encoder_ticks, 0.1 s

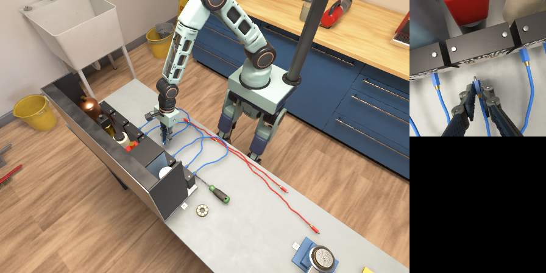R joints 30 34 12 117 -7 18 -14, 497 -146 70, 22 0 -97, -1 -100 0, 13. Torso joints 430. Base. Camera 831 409 976, -42 -39 -82, -66 75 -2
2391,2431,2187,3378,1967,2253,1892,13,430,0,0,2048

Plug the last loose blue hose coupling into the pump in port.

2386,2435,2186,3366,1967,2260,1895,0,430,0,0,2048
